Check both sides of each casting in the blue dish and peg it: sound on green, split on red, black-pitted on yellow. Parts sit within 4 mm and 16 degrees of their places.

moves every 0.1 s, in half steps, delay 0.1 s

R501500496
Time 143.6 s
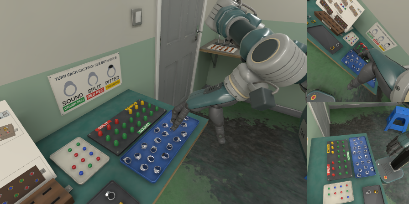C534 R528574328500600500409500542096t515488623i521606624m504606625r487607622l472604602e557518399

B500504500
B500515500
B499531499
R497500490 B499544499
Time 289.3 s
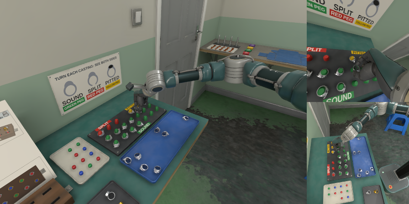C534 R481624421486599493457501590010t515529625i515564626m507543572r490540563l478540557e582564404

hold
R501498498
R501500498
R501504498
R501510498
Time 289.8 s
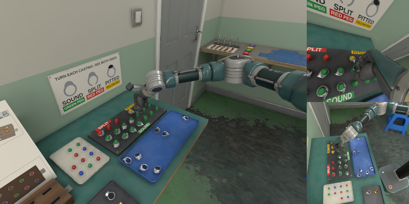C534 R481625421486599493457501590010t515529625i515564626m507543572r490540563l478540557e582564404

R501516498
R501520496
R501520496
R501516498
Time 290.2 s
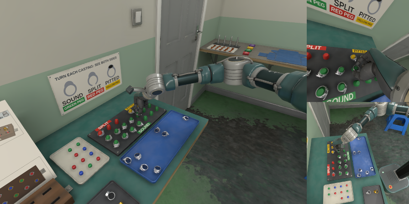C534 R481629421486599493457501590010t515529625i515564626m507543572r490540563l478540557e582565404

R501510498
R501504496e498498499
Re494494500
hold
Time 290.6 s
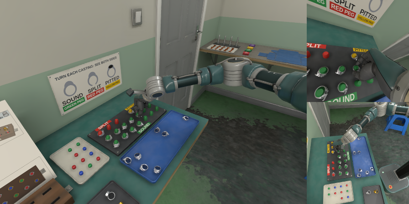C534 R481631421486599493457501590010t515529625i515564626m507543572r490540563l478540557e581566404

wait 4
R501496496
hold
hold
hold
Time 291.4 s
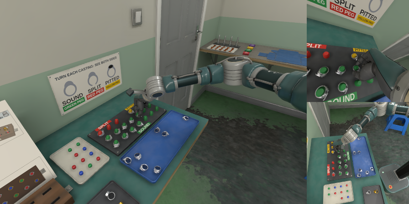C534 R481630420486599493457501590010t515529625i515564626m507543572r490540563l478540557e581566404

R501496498t500502500i500498500
R501494498t500501500i500499500
R501492496t500499500i500501500
R501488496t500498500i500502500
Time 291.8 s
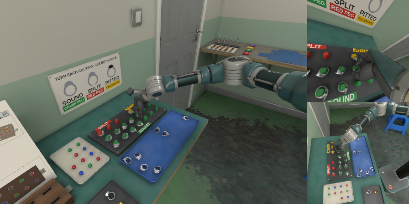C534 R481630421486599493457501590011t514528625i515565626m507543572r490540563l478540557e581565404

R501476496t500497500i500503500
R502466494t500497500i500503500
R506464474501504498500t501497500i500504500m500500501r500500501l500500501
R508470452501508496500r500500502
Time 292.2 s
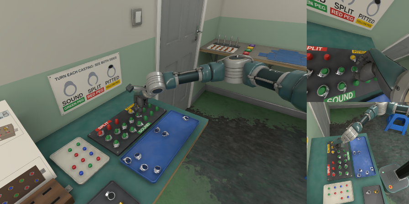C534 R481625420486599493457501590016t514525625i515568626m507543572r490540563l478540557e582564404

R511480423502510494500m500500502l500500501
R515492403502514494500l501500501
R517498391503516493500r500500501e468502488
R519500387503518493500e455500482
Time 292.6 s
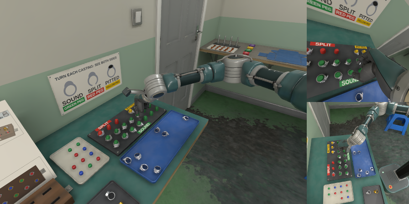C534 R484622403489599495466501594018t515524625i515570626m507543574r490540565l479540559e580563404

R518500384501518492500l500499501e449502478
R520500383502516490500
R518498383502516490500
R518500383501518492500
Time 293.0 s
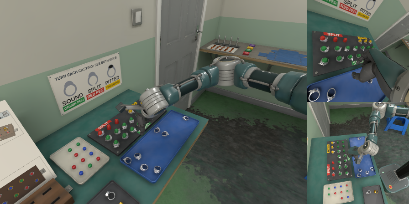C534 R488622380494600498477501597018t515524625i515570626m507543574r490540566l479539560e569564399

R517508386501518492500e432506454
R518516395503516493500e429484451
R515518413503512493500e440472457
R512516436502510494500e454472465
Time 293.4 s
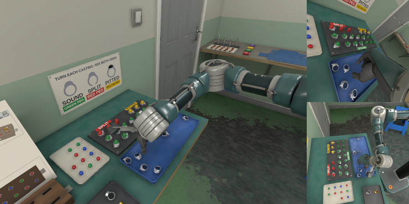C534 R491624357498600500489500599018t515524625i515570626m507543574r490540566l479539560e555564390

R507508466e474480479
R503502486e490490492
hold
hold
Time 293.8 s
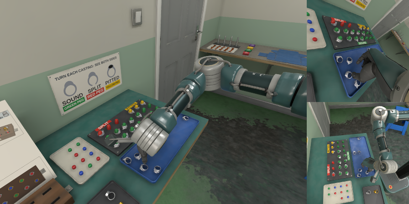C534 R493625351500600500493500600018t515524625i515570626m507543574r490540566l479539560e549560385

hold
hold
R499500497
hold
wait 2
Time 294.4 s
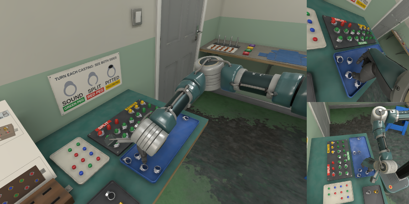C534 R492626351500600500493500600018t515524625i515570626m507543574r490540566l479539560e549560385

R501512498e498494499
R501526498e493488495
R501530498e495496496
R501526496
